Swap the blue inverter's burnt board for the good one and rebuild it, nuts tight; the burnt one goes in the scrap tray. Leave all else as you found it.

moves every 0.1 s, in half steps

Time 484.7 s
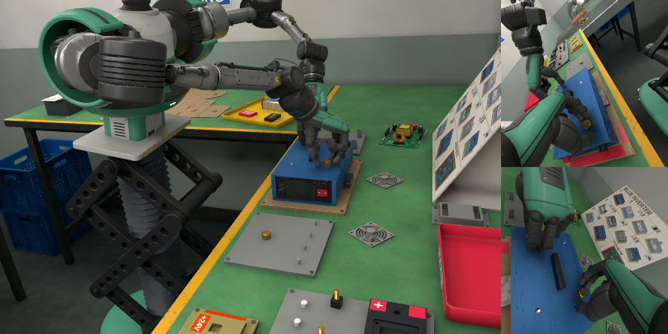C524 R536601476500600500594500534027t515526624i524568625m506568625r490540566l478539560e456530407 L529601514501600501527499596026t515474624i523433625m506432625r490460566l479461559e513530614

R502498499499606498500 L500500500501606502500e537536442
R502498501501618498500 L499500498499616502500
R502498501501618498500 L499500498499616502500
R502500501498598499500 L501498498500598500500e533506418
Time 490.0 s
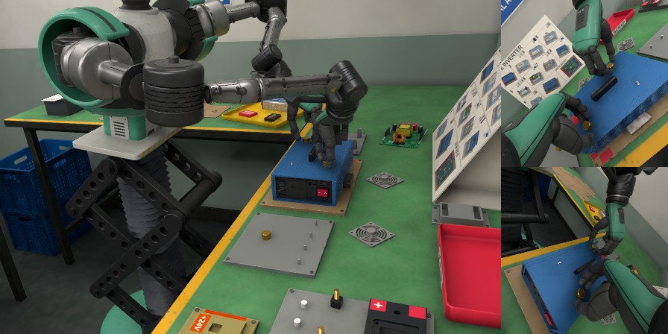C524 R537601476500600499500501600026t515526624i524567625m506567625r490541563l478540557e468542418 L528601514500600501418500557026t514474624i524433625m507433625r490459564l478460556e517525607

R500500500502604499500r500500502 L499500502499604502500r500500502l500500502
R500500500502592499500r500500502e451464458 L501500502499592502500
R500498500501580498500r500500502l501500501 L504498501498580501500l500500502
R498498499501570498500r500499501e478446484 L504496501498570501500r500500501
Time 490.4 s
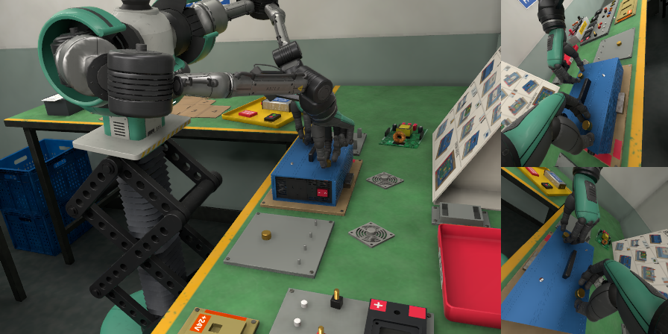C524 R537600476500600499557501582026t515526624i524567625m506567625r490541565l479540559e458535408 L528601514500600501466499594026t514474624i524433625m507433625r490460566l478460558e511523615

R498500499500568500500r500499501 L504498501499566502500
R498500499500570500500l500499501e493470496 L504498499500568500500l501500501e505526495
R499500502500572500500e495506496 L502500499500572500500e512554495
R499502502500576500500e497540495 L499502502500576500500e516562488
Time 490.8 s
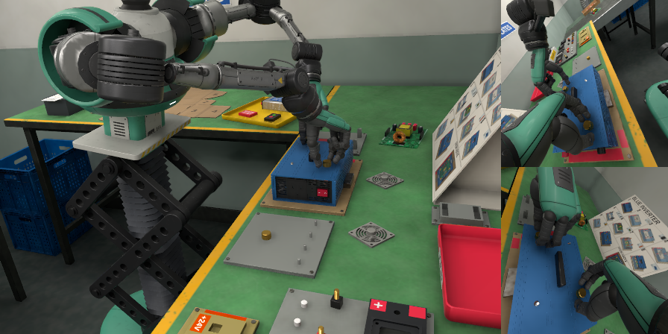C524 R537601476500600499589501546026t515526624i524567625m506567625r490540566l479539560e456530407 L529601514500600501513499599026t514474624i524433625m507433625r490460566l479460559e512527615

R502500501501590498500e509560505 L499500502500590500500
R501500498501606498500 L500500500499606502500
R502496499501616498500 L501498496499616502500
R502498501499616498500 L501500496499616502500
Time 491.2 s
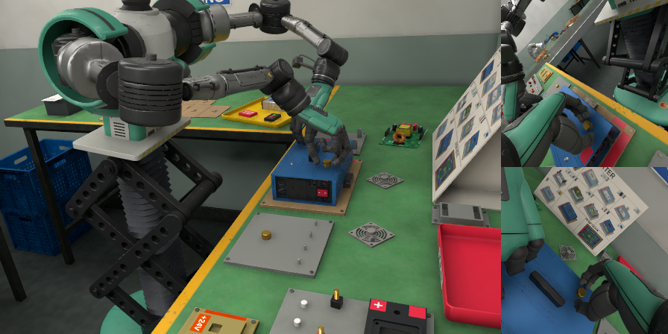C524 R537601476500600501597500476026t515526624i524567625m506567625r490540566l478539560e461539410 L529601514500600500576500565026t514474624i524433625m507433625r490460566l479460559e518534605

R502498501498598499500e563514559 L501500498502598501500e533506416
R499500502498574499500 L500498500502574501500
R498498499498544501500 L500498500502542499500
hold
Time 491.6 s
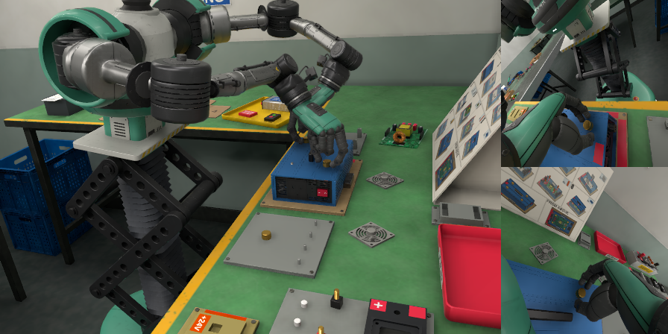C524 R537600476501600500577499436026t515526624i524567625m506567625r490540566l478539560e470542420 L529601513500600500596500526026t514474624i524433625m507433625r490460566l479460559e523535592

hold
L499500502500500500500
hold
hold
R500500500t500504500i500496500m501495500 Lt501495500i500504500m500505500
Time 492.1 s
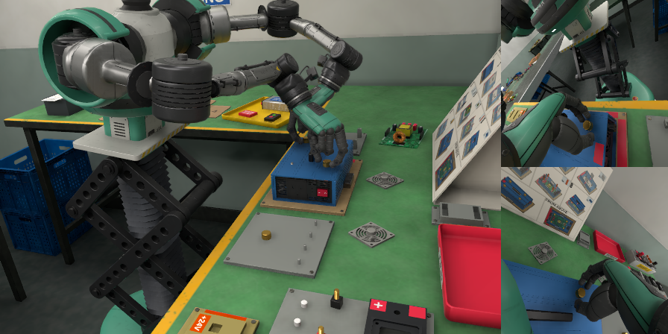C524 R537601476500600499577499436026t515526624i524567625m506567625r490540566l478539560e471542420 L529601514500600500597500526026t514474624i524433625m507433625r490460566l479460559e524535591

R500500500500498500500
R500500500500496500500t500504500i500496500m500495500 L500500500501496498500i500505500m500506500
R498500499500492500500t500504500i500496500m500495500 L500500500500492500500t500496500i500505500m500506500
R500500500500480500500i500496500m500495500 L500500500500480500500i500505500m500506500
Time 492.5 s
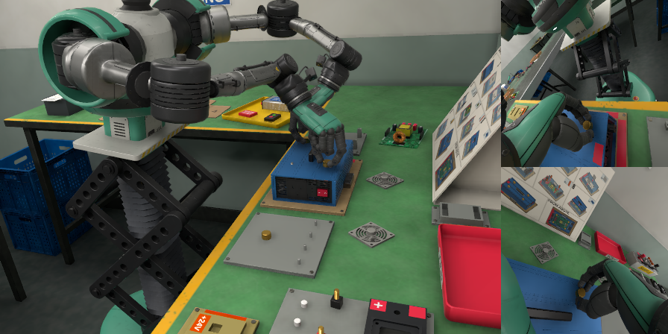C524 R537601476500600499580499439014t515532624i524562625m507561626r490540566l478539560e470542420 L529601513500600500596500530014t515468624i524439626m507440626r490460566l479460559e523535592

R500500500500462500500t500504500i500496500m500494500 L500500500500462500500t500496500i500501500m500500499
R500500500502430501500t500499500i499496500m500500499e456486457 L501500502501430498500t500497499i499502499m500504498e479492561
R499500502502402501500i499496500 L501500502499402498500t501488496i498507497m499508496r500500498l500500499
R498500501500388500500t500506498i499499499m500495498 L499498502498388499500t502479492i498512496m499513495r500500497l500500497e457482590
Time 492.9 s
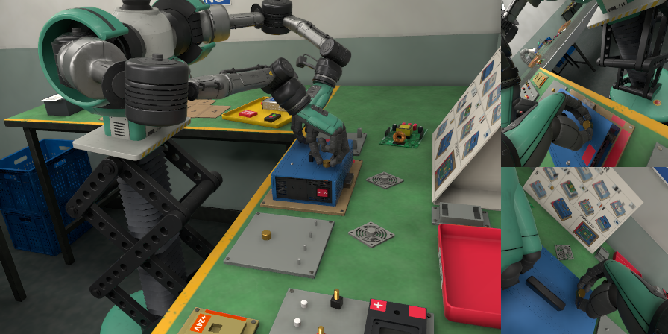C524 R537601476500600499599500487013t515531624i524559626m507560625r490540566l478539560e463539412 L529601514501600501568499573010t515466624i524439625m506441625r490460565l479460559e520534602

R498500501500388500500t501516495i499494497m499490497r500500497l501501498 L499498502498388499500t502478491i498514495m499514494r500500497
R498500501502400501500t502524491i498489495m499486494e469462477 L499498502498398499500r500500497l501499498
R500500500502412501500t503524491i498488495m499485493r500500497l501500497e490448491 L499498502498412499500r500500497l501499498
R500498500502420501500i498489496r500500497l500500497 L498498501498420499500r500500497l501499498e477480531
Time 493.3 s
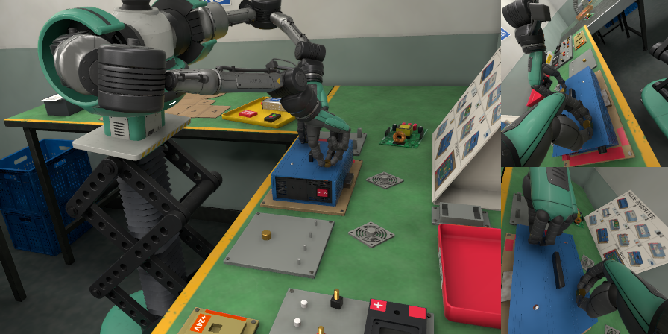C524 R537601475500600499585500552009t515534624i524558624m506558626r490540563l479539557e456533407 L529601514500600501507499600008t516465623i525441625m506442625r490460561l479459555e512531615

R500498500500422500500t503523491r500500497 L498498501498422499500r500500497l500500498
R500498500500422500500r500500497l500500498 L498498501500422500500
R499498502500420500500r500500497l501501498 L496500499500420500500r500499497l500500498
R499498502502414501500 L496500499500414500500
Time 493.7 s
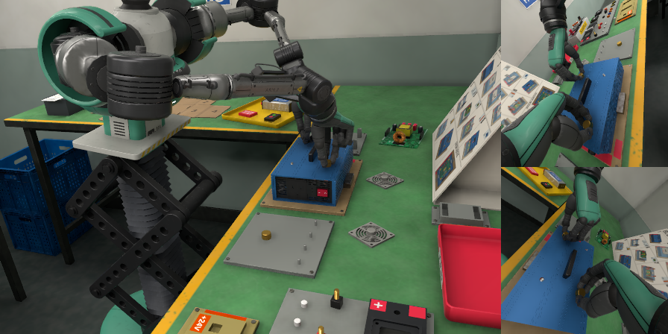C524 R537601475500600499546501589009t516534624i524558625m506558626r490540559l479540554e458536408 L528601514499600500454499589009t516465623i525441625m506442625r490459558l479459553e510529618

R499498502502408501500t501524491r500501498l500501498 L498500499501408498500
R499498502500398500500e562524554 L498498499501398498500r500499498l500499499
R499498502498390499500 L499498498501390498500
R499498502498384499500r499501498l500501498 L499500498499384498500e556512395
